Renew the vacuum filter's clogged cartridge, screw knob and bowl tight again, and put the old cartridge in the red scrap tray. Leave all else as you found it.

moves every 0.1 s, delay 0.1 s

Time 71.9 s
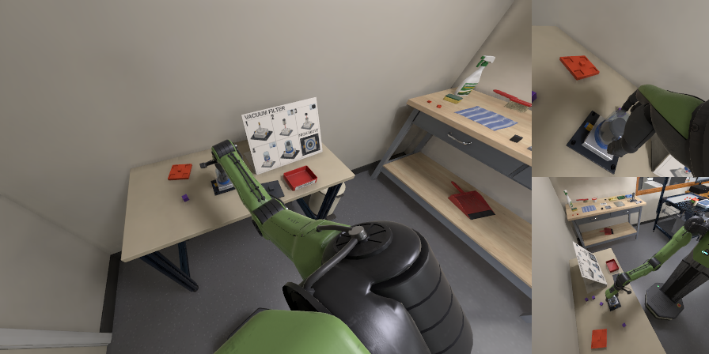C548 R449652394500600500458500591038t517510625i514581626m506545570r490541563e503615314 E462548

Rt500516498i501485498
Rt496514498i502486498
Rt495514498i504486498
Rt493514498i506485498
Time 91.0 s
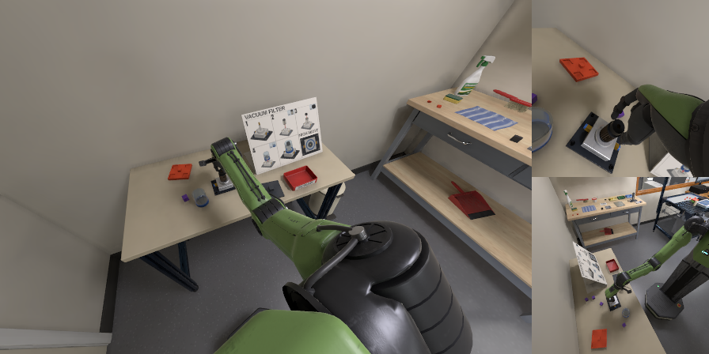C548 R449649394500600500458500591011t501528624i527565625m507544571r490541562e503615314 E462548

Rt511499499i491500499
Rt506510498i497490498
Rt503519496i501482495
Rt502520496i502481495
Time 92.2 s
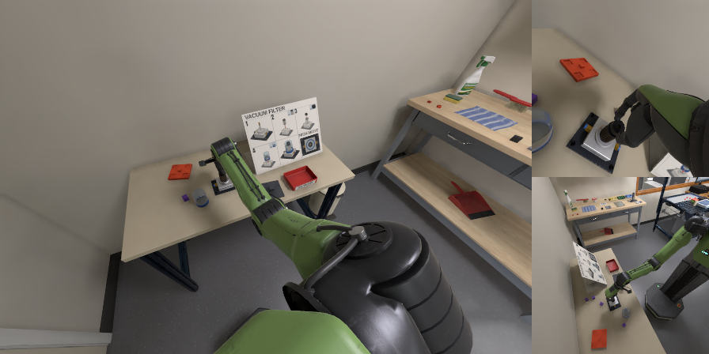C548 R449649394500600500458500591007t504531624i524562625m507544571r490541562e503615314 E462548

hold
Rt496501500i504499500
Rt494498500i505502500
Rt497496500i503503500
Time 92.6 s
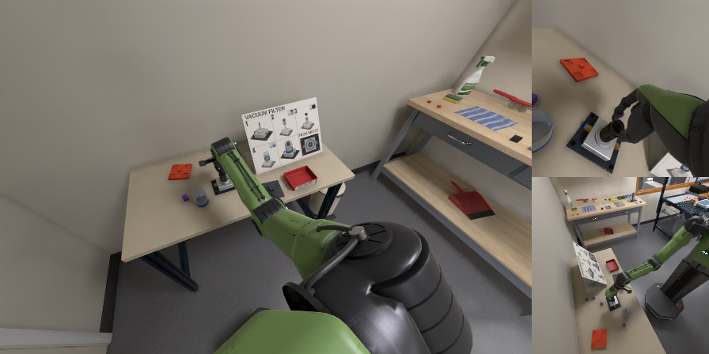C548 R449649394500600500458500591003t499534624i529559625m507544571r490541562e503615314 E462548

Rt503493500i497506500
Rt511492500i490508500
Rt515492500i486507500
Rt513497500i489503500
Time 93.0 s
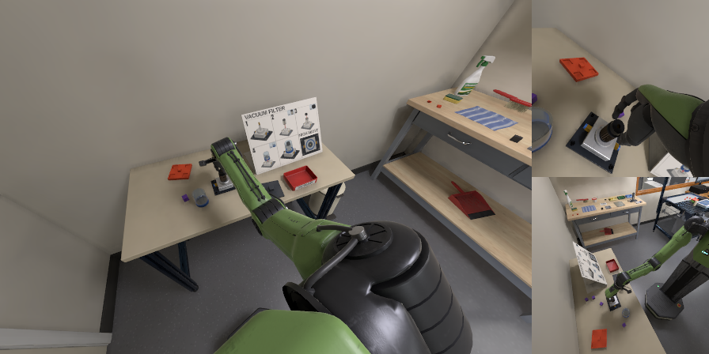C548 R449649394500600500458500591014t505526624i524567625m507544571r490541562e503615314 E462548

Rt507506499i494494499
Rt503516496i499484496
Rt502520494i502480494
Rt498519494i503481494
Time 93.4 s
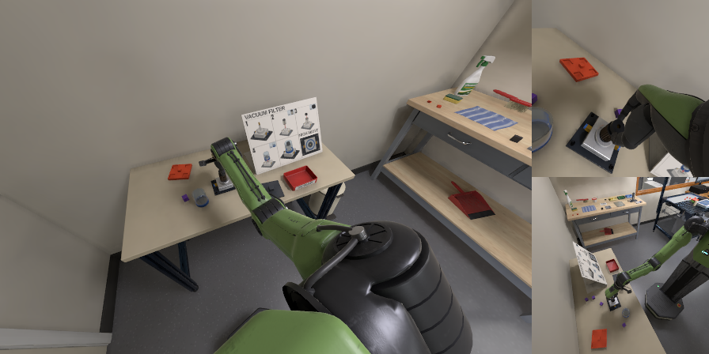C548 R449649394500600500458500591012t514528624i515565624m507544571r490541562e503615314 E462548

Ri504481494
Rt498519495
Rt499520495i504481494
Rt500521495i503480493
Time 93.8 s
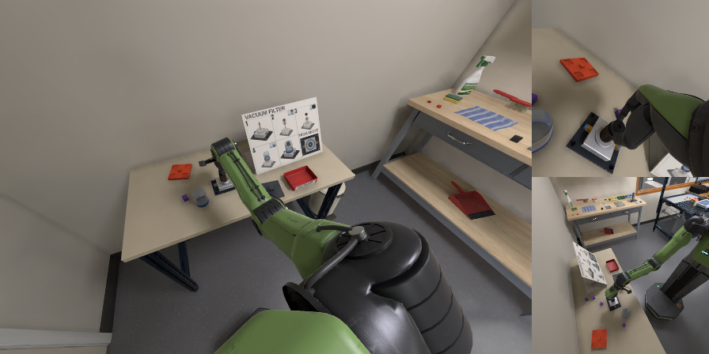C548 R449649394500600500458500591010t510529624i518564625m507544571r490541562e503615314 E462548

Rt501522495i502480493
Rt502523495i500480493
Rt504523496i498480493
Ri497480493
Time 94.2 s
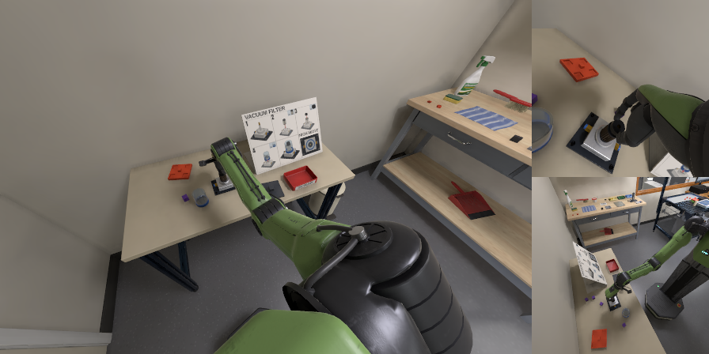C548 R449649394500600500458500591006t503532624i525561625m507544571r490541562e503615314 E462548

Rt497501500i504498500
Rt495499500i505501500
Rt496497500
Rt500495500i499505500
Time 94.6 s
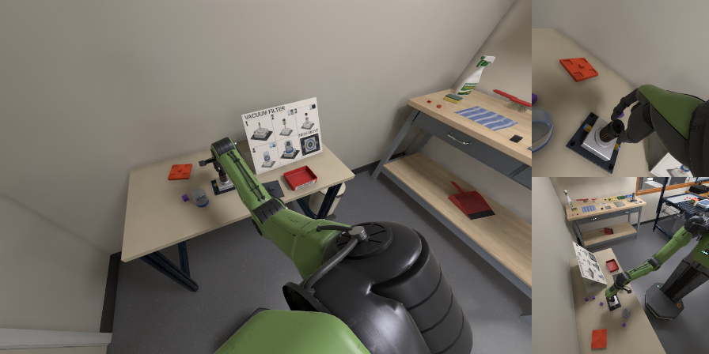C548 R449649394500600500458500591004t498533624i531560625m507544571r490541562e503615314 E462548

Rt508492500i493507500
Rt514492500i487508500
Rt514494500i486505500
Rt509502499i491498499
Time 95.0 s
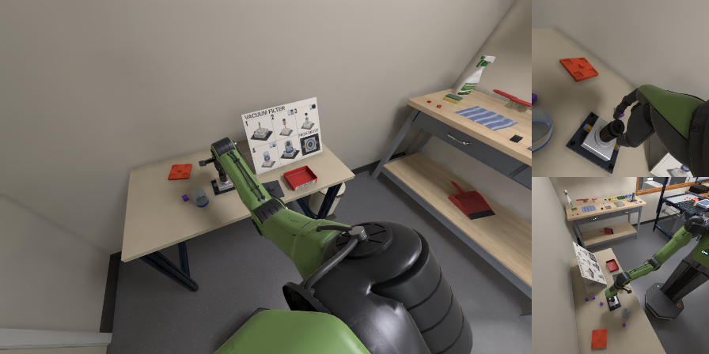C548 R449649394500600500458500591016t508525624i521568625m507544571r490541562e503615314 E462548

Rt505512497i498488497
Rt503520495i502480495
Rt498520495i503480494
hold
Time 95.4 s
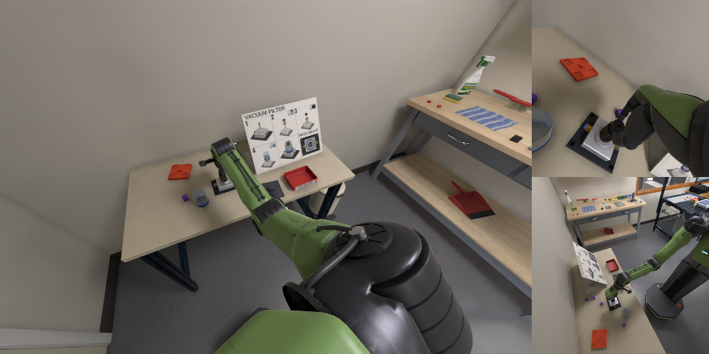C548 R449649394500600500458500591011t514528624i515565625m507544571r490541562e503615314 E462548

Ri504481494
Rt499520494i504480493
Rt500521494i504480493
Rt501522495i503480493
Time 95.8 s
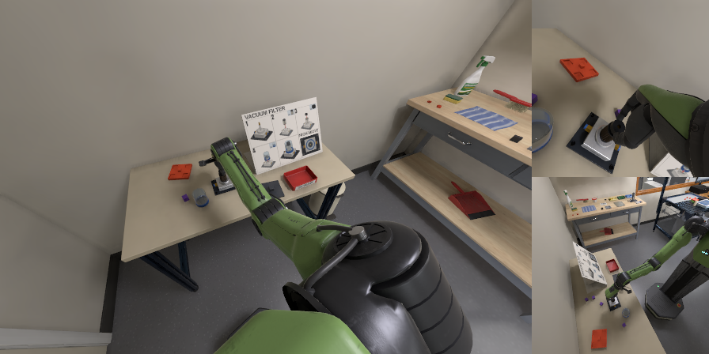C548 R449649394500600500458500591010t510529624i518564625m507544571r490541562e503615314 E462548

Rt501523495i502480493
Rt503523496i499479493
Rt505522496
Rt497503500i503497500
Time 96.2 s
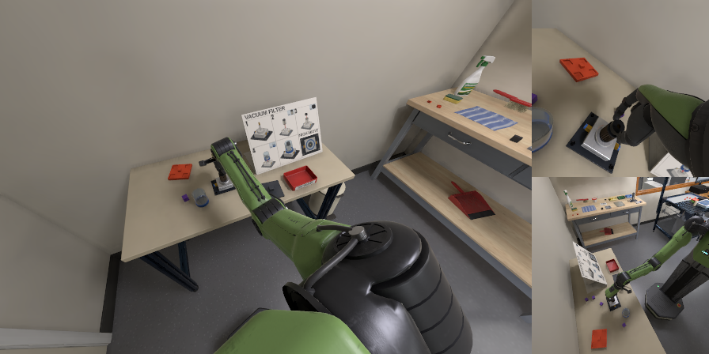C548 R449649394500600500458500591005t503533624i526561625m507544571r490541562e503615314 E462548

Rt496500500i505499500
Rt495498500i505501500
Rt498497500i501503500
Rt505494500i495507500
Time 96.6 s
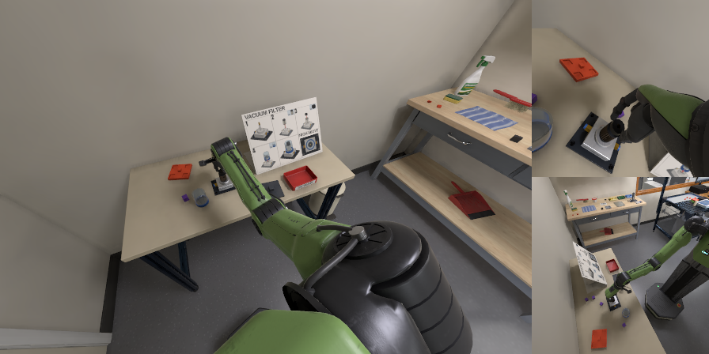C548 R449649394500600500458500591005t497532624i532561625m507544571r490541562e503615314 E462548

Rt512492500i488508500
Rt515493499i486506499
Rt512498499i490501499
Rt507508498i496492498
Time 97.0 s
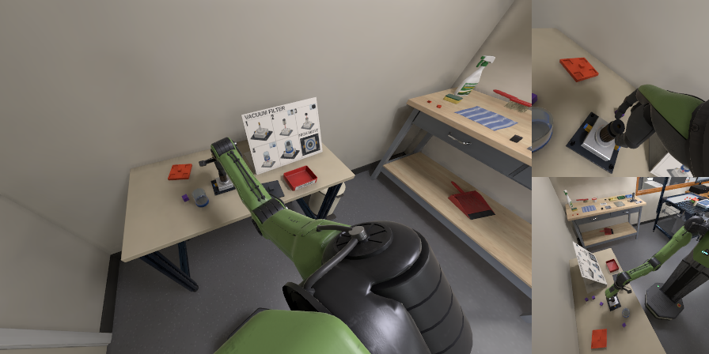C548 R449649394500600500458500591017t511525624i518569625m507544571r490541562e503615314 E462548

Rt503517496i500483496
Rt502520495i502480495
Rt498519495i503481494
Rt498519495i504481494
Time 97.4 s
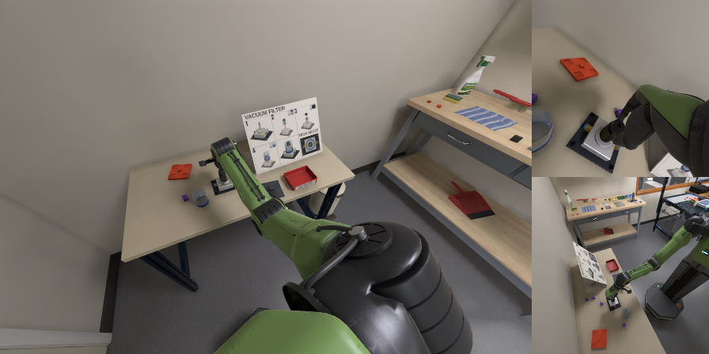C548 R449649394500600500458500591011t514528623i515564625m507544571r490541562e503615314 E462548

Rt498520494i504481493
Rt499521495i503480493
Rt500522495i502480493
Rt501522495i501480493
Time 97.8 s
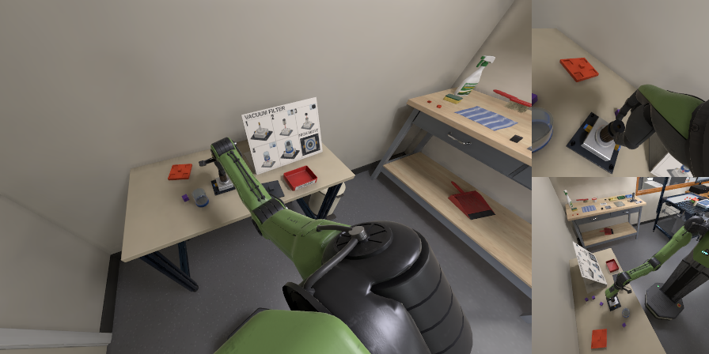C548 R449649394500600500458500591010t509529624i520563625m507544571r490541562e503615314 E462548

Rt502523495i500479493
Ri499479493
Rt506522496
Rt496501500i504499500
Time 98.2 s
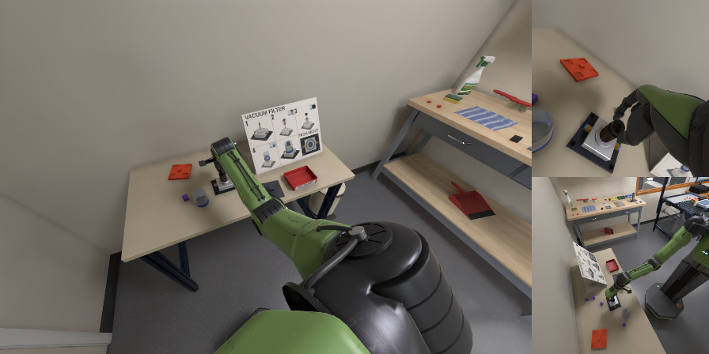C548 R449649394500600500458500591004t502533624i527560625m507544571r490541562e503615314 E462548

Rt495498500i504502500
Rt497497500i503503500
Rt502494500i498505500
Rt509492500i491508500
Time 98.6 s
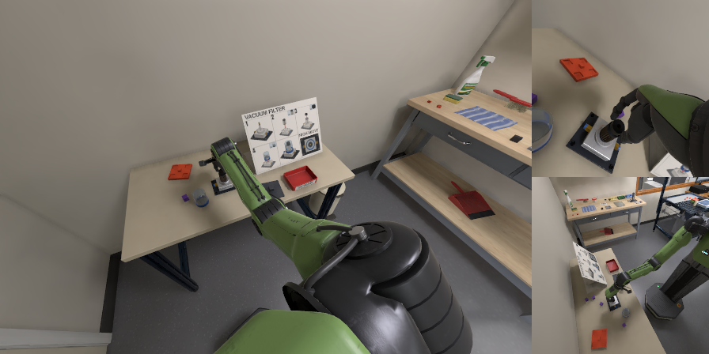C548 R449649394500600500458500591006t497532624i532561625m507544571r490541562e503615314 E462548

Rt514492500i486507500
Rt513496500i487504500
Rt508504499i493496499
Rt505514497i499486497
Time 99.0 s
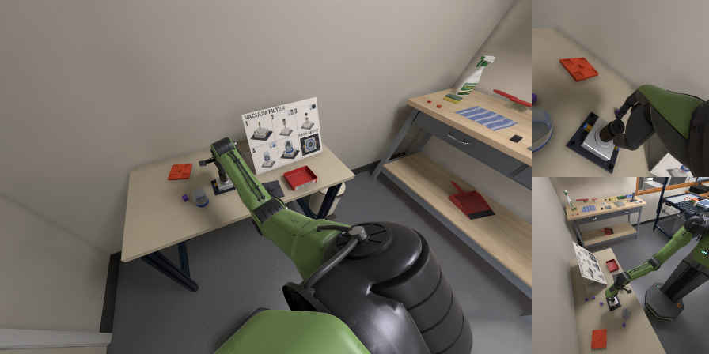C548 R449649394500600500458500591017t512524624i516569625m507544571r490541562e503615314 E462548

Rt503520495i502480494
Rt499519495i503480494
Rt498519495
Rt498519495i504480494
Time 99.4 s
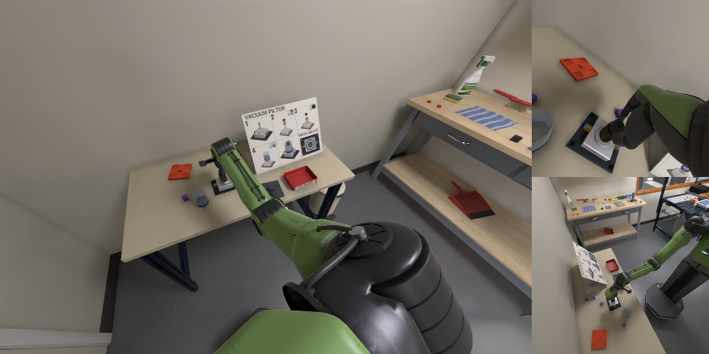C548 R449649394500600500458500591011t512528624i515565625m507544571r490541562e503615314 E462548

Rt499520494i504480493
Rt500521495i504480493
Rt501522495i503480493
Rt502523495i502479493
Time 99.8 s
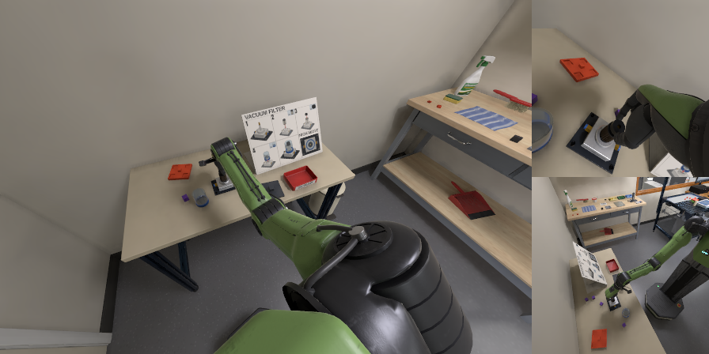C548 R449649394500600500458500591010t508529624i521563625m507544571r490541562e503615314 E462548

hold
Rt505522496i496480493
Rt497502501i501498500
Rt497498501i504501500
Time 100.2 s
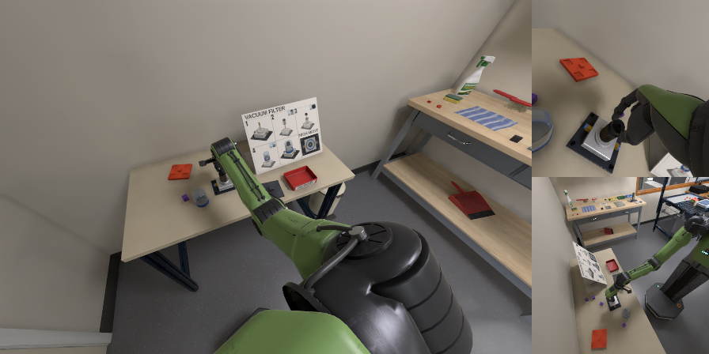C548 R449649394500600500458500591002t500535623i527559625m507544571r490541562e503615314 E462548

Rt497497500i505502500
Rt500496500i501504500
Rt506493500i494507500
Rt513492500i488508500
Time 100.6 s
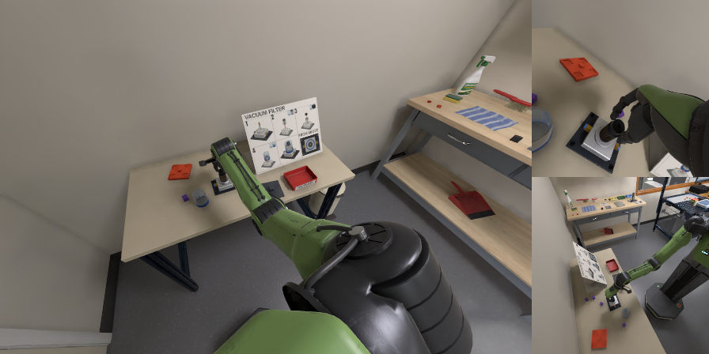C548 R449649394500600500458500591007t498531624i531562625m507544571r490541562e503615314 E462548

Rt515493500i486506500
Rt510499499i490500499
Rt505510498i496490498
Rt503519496i501481496
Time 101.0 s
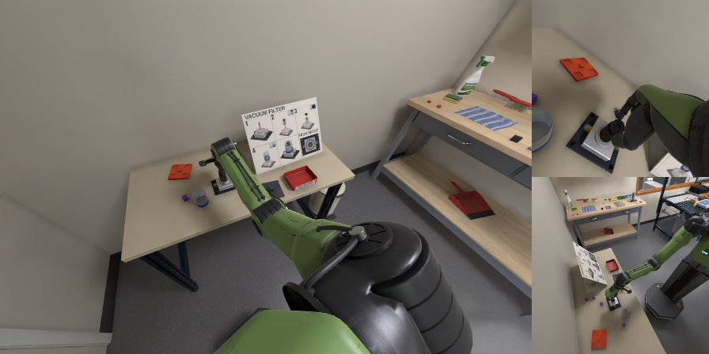C548 R449649394500600500458500591016t514525624i516568625m507544571r490541562e503615314 E462548

Rt503520495i503481495
Rt498519495i504481494
Ri504481493
Rt498520494i503481493
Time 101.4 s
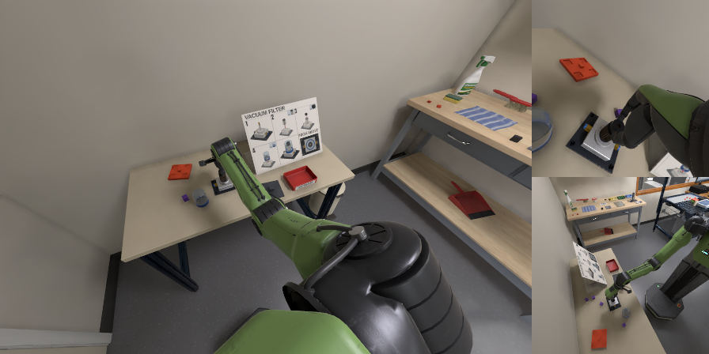C548 R449649394500600500458500591010t512528624i517564625m507544571r490541562e503615314 E462548

Rt500521495i502481493
Rt501522495i502481493
Rt503522495i502481493
Rt504522495i501480493
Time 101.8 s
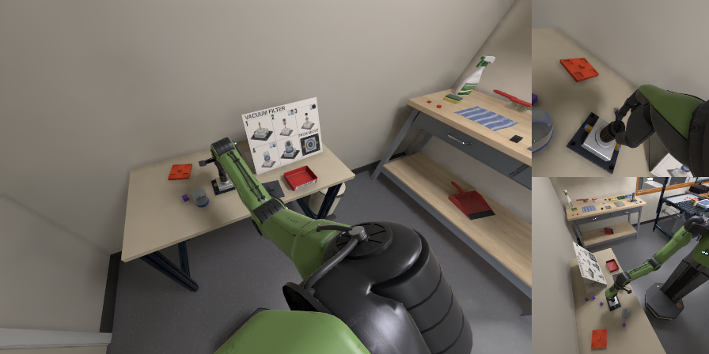C548 R449649394500600500458500591007t505531624i522562625m507544571r490541562e503615314 E462548

Rt506521496i499480493
Rt507520496
Rt497499501i503501501
Rt496496501i504504501
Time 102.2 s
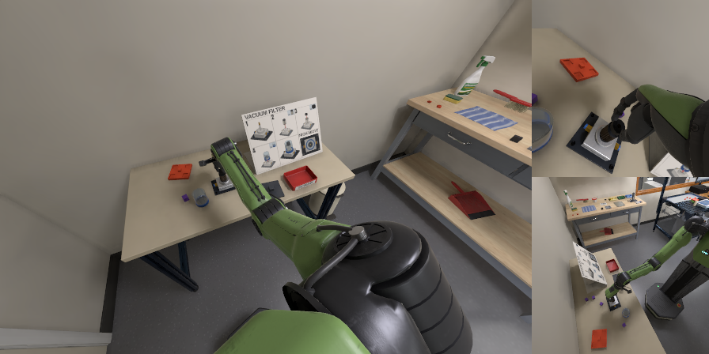C548 R449649394500600500458500591000t500537623i529557624m507544571r490541562e503615314 E462548

Rt498494500i502505500
Rt503492500i497507500
Rt511491500i490508500
Rt515492500i486507500
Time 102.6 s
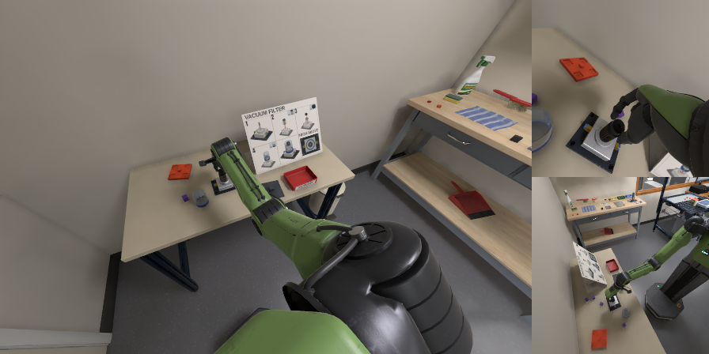C548 R449649394500600500458500591010t500529624i529564625m507544571r490541562e503615314 E462548

Rt512497500i488503500
Rt507506499i494494499
Rt504516496i500484496
Rt502521495i502480495
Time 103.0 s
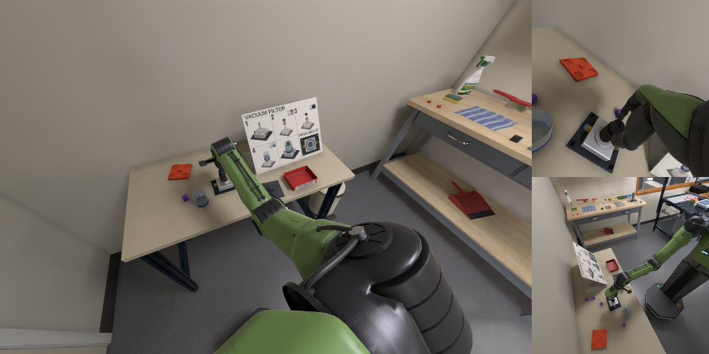C548 R449649394500600500458500591013t514527624i516566625m507544571r490541562e503615314 E462548

Rt498519495i503481494
hold
Rt498519494
Rt499520494i503481493
